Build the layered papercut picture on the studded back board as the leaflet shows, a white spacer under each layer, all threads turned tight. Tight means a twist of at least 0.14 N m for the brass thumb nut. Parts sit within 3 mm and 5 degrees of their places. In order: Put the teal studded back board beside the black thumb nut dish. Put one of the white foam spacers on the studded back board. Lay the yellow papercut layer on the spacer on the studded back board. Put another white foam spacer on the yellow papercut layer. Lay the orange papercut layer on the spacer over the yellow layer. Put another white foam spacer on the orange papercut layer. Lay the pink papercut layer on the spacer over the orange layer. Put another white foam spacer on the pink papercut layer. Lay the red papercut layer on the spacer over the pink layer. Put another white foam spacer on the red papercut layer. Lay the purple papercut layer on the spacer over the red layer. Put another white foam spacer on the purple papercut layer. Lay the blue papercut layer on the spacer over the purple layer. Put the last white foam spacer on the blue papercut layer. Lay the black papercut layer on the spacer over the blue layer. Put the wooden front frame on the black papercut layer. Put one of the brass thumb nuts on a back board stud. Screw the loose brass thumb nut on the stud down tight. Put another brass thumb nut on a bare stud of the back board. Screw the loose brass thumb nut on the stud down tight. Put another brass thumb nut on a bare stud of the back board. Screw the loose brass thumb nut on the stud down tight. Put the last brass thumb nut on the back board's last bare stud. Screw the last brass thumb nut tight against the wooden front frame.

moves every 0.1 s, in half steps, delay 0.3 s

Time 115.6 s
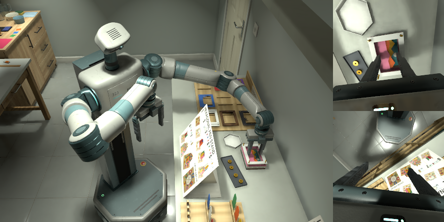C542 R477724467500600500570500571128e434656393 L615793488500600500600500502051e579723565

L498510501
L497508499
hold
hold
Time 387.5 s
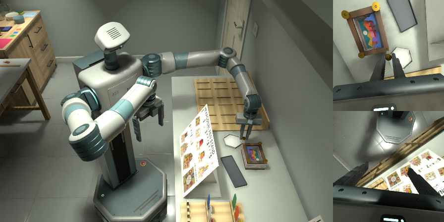C542 R477724467500600500570500571128e434655393 L604783508500600500401500510021e581697588

L497498485
L498498487
L498498489
L498498489
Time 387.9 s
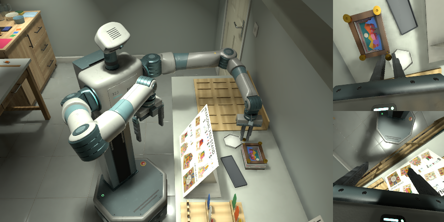C542 R477724467500600500570500571128e434655393 L604784506500600500401500510021e581698586

L497500492
L498500494
L498502497
L497504499
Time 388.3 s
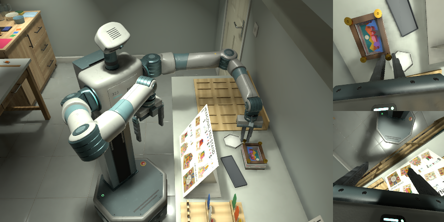C542 R477724467500600500570500571128e434655393 L604784504500600500401500510021e581698584

L497506499
L497508499
L497508499
L496510501
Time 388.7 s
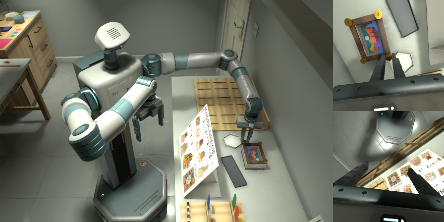C542 R477724467500600500570500571128e434655393 L604785504500600500401500510021e581698584

L496510501
L496510501
L498508501
L497496499
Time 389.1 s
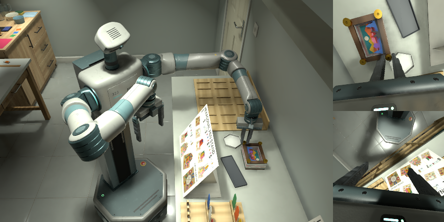C542 R477724467500600500570500571128e434655393 L604787504500600500401500510021e581699583

hold
hold
hold
hold
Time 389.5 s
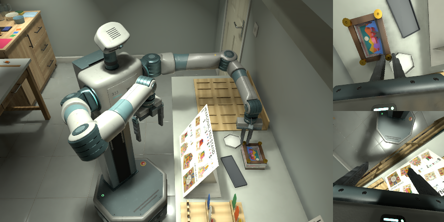C542 R477724467500600500570500571128e434655393 L604787504500600500401500510021e581699583

hold
L497498502500546500500
L497498502500592500500
L498498501500630500500e501500494
L498498501500642500500
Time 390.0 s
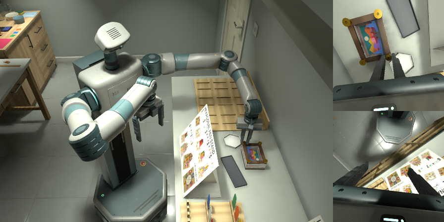C542 R477724467500600500570500571128e434655393 L604787504500600500401500514021e581699583

L497498499500646500500
L497498499500646500500e502500492
L497498499500646500500
L496498501500646500500
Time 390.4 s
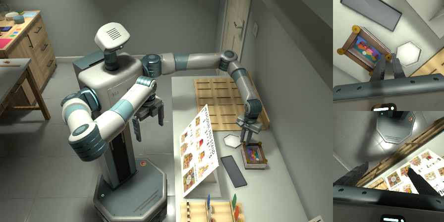C542 R476724467500600500570500571128e434656393 L604787504500600500439500579021e581700583

L497498502500646500500e499500496
L497498502500646500500
L497498502500644500500
L497500499500646500500e502500489
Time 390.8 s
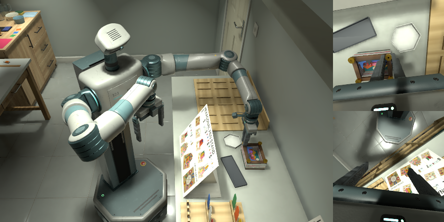C542 R477724466500600500571500571128e434656393 L604787504500600500519500598021e581700583

L497498499500646500500
L497498499500646500500
L497500499499646498500e502500492
L497500499499646498500
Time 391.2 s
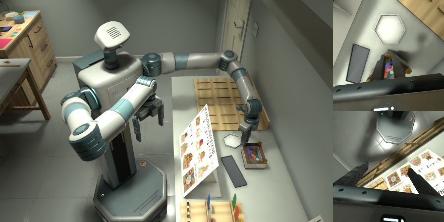C542 R476724467500600500570500571128e434656393 L604787504499600500585500552021e581699583

L497500499499646498500
L497500499500646500500e502500492
L497500499500646500500
L497500499500646500500
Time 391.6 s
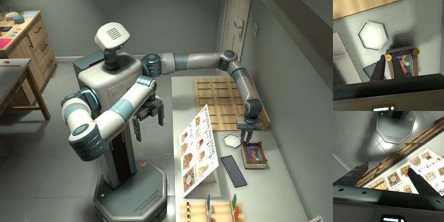C542 R476724467500600500570500571128e434656393 L604787504500600500596500471021e581699583

L497500499500646500500e499500496
L497500499500646500500
L497500499500646500500
L497500499500644500500e501500494
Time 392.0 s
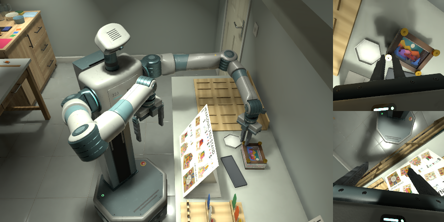C542 R477724467500600500571500571128e434656393 L604787504500600500542500409021e581699583

L497500499500644500500
L497500499500646500500
L497500499498646501500e501500494
L497500499498638501500
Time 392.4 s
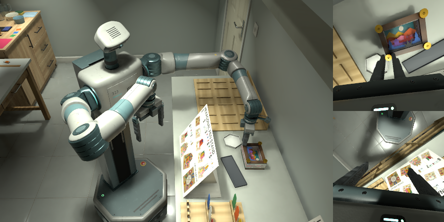C542 R476724467500600500570500571128e434656393 L604787504500600501461500408021e581699583

L497500499498600501500
hold
hold
hold
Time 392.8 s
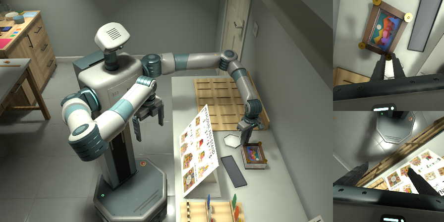C542 R477724467500600500570500571128e434656393 L604787504500600500408500461021e581699583

hold
hold
L497498499
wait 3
L497498499500452500510
L497498499500406500508
L497498499500366500500e502502492
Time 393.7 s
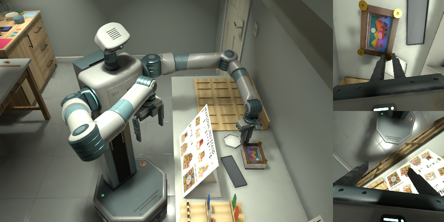C542 R477724467500600500570500571128e434656393 L604787504500600500405500469021e581699583

L498496501500354500500
L498496501500352500500
L497496499499352498500e501500494
L497498499502352499500
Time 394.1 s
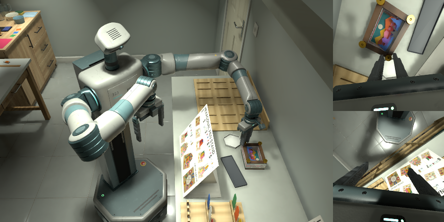C542 R477724466500600500570500571128e434656393 L604787504499600500425500434029e581699583

L496498501502352499500
L497496499500352500500
L497496499500352500500e502500492
L497498502500352500500
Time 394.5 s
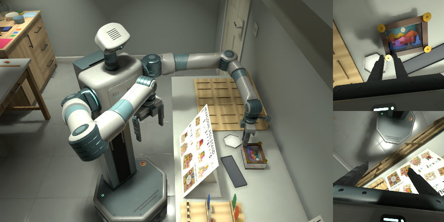C542 R477724467500600500570500571128e434656393 L604787504500600500500500400029e581699583

L497498499500352500500
L496498501500352500500e502502492
L497496499500352500500
L497496499500352500500
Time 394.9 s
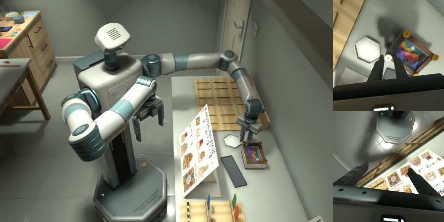C542 R477724467500600500570500571128e434656393 L604787504500600500582500443029e581699583

L497496499500352500500e502498492
L498498501500352500500
L497498502500352500500
L497496499500352500500
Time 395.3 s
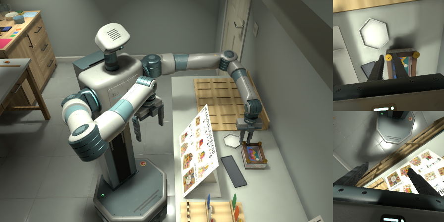C542 R477724467500600500570500571128e434656393 L604787504500600500599500514029e581699583

L497498499500352500500e499504496
L497498499500350500500
L497498499500350500500e501498494
L496500501500352500500
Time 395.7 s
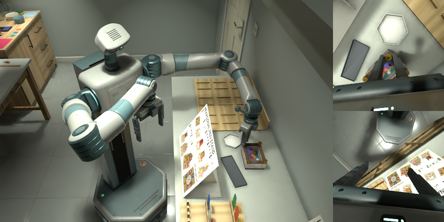C542 R477724467500600500570500571128e434656393 L604787504500600500555500584029e581700583

L498498501500352500500
L497494502500352500500e501500494
L498496501500352500500
L497496499500352500500
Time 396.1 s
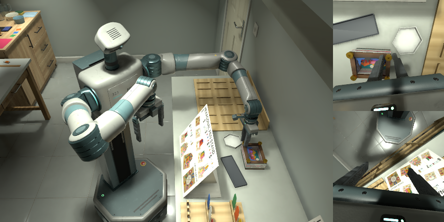C542 R476724467500600500570500571128e434656393 L604788504500600500473500596029e581700583

L497498499499360498500e501500494
L497498499499398498500
hold
hold
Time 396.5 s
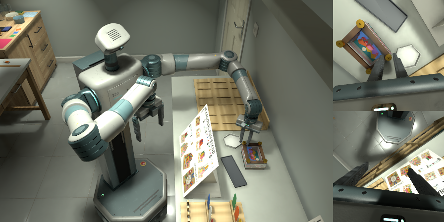C542 R477724467500600500570500571128e434656393 L604787504500600500410499543029e581700583

L496496501500496500500
hold
hold
hold
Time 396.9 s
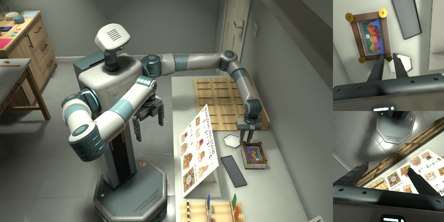C542 R477724467500600500570500571128e434656394 L604787504500600500400500499029e581699583

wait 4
L497498499500500500484
hold
hold
hold
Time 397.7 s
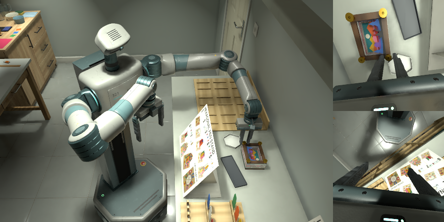C542 R477724467500600500570500571128e434656394 L604787504500600500400500499020e581699583

L497498499500526500500
L497498499500570500490
L497500499500614500500
L497500499500638500500e502500492
L497500499500646500500
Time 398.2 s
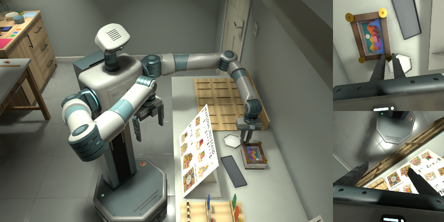C542 R477724467500600500570500571128e434656394 L604787504500600500400500506020e581700583

L497500499500648500500
L497500499500648500500e501498494
L497500499500648500500
L497500499500648500500
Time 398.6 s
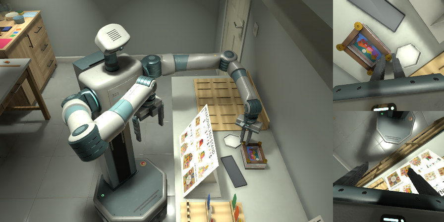C542 R476724467500600500570500571128e434656394 L604787504500600500432500574020e581700583

L497500499500648500500
L497500499500648500500e501498494
L497500499500648500500
L497500499500650500500
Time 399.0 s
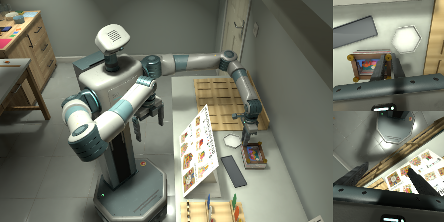C542 R477724467500600500570500571128e434657394 L604787504500600500511500599020e581700583

L497500499500650500500
L497500499500648500500e501500494
L497500499500648500500
L497500499500648500500
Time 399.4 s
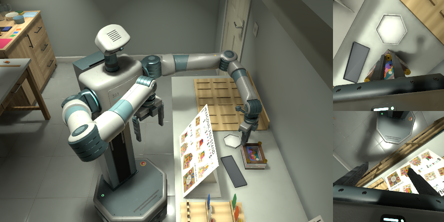C542 R476724467500600500570500571128e434657394 L604787504500600500582500557020e581700583

L497500499500648500500e501500494
L497500499500648500500
L497500499498648501500
L497500499498648501500e501500494
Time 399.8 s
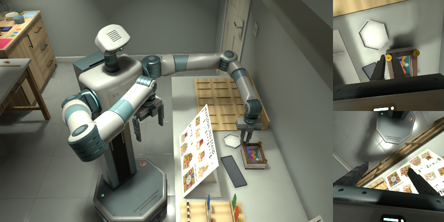C542 R477724467500600500570500571128e434657394 L604787504500600501597500475020e581700583

L497500499500648500500
L497500499500650500500
L497500499499650498500
L497500499500648500500e501500494
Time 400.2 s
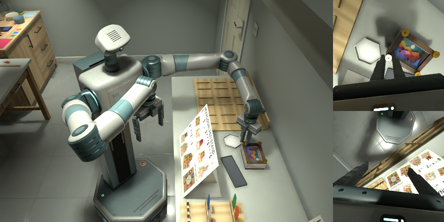C542 R477724467500600500570500571128e434657394 L604787504500600500555500416020e581700583

L497500499500648500500
L497500499500648500500
L497500499500648500500e501500494
L497500499500624500500
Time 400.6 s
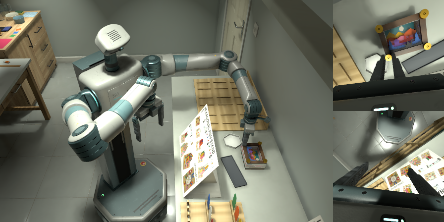C542 R477724467500600500570500571128e434657394 L604787504500600500462500407020e581699583

L497500499500578500500
hold
hold
hold
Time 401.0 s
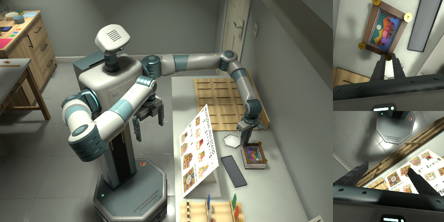C542 R477724467500600500570500571128e434657394 L604787504500600500408500461020e581699583

hold
L497500499500454500510
L497498499500408500508
L498498501500370500500e501498497
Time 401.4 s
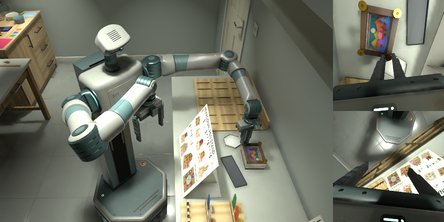C542 R477724467500600500570500571128e434657394 L604787504500600500405500470020e581699583

L498496501500358500500
L497496502499356498500
L496496501500356500500
L496498501500356500500e501500494
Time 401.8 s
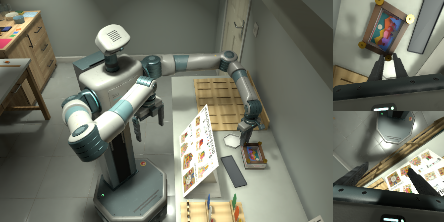C542 R477724466500600500570500571128e434656394 L604788504500600500431500428028e581699583

L497498499500356500500
L497498499500356500500
L497498499500356500500
L498498501500356500500e502500492
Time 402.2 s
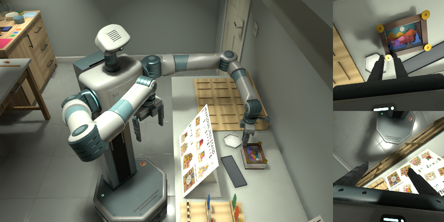C542 R477724467500600500570500571128e434656394 L604788504499600500507500400028e581699583

L498496501500356500500
L497496499500356500500
L497496499500356500500
L497498499500356500500e502502489
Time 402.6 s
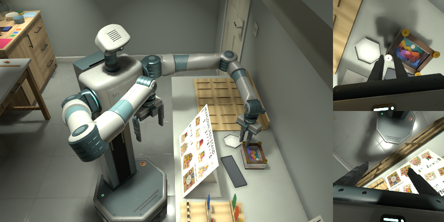C542 R477724467500600500570500571128e434656394 L604788504499600500571500430028e581700583

L497498499500356500500
L497498499500356500500
L496496501500358500500e502498492
L497496502500356500500
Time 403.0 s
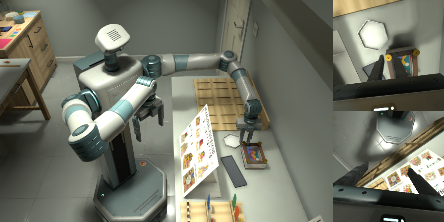C542 R477724467500600500570500571128e434656394 L604788504500600500600500505028e581700584

L498496501500356500500
L497498499500356500500
L497498499500356500500e502500492
L497498499500356500500
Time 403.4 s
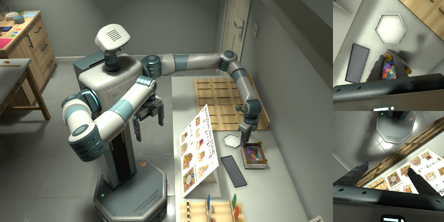C542 R477724467500600500570500571128e434656394 L604787504500600500556500583028e581699583

L497496499500356500500
L496496501500356500500
L497498502500356500500e501500494
L498498501500356500500
